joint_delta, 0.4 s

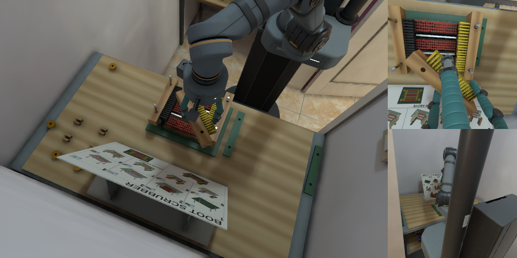R joints -7 38 30 75 -29 92 75, 549 -194 202, -5 1 -100, -72 69 4, 80. Torso joints 758. Base. Camera 886 -119 838, -40 -11 -91, -37 93 5

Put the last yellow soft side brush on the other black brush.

R523532509479484520610490 B500500500
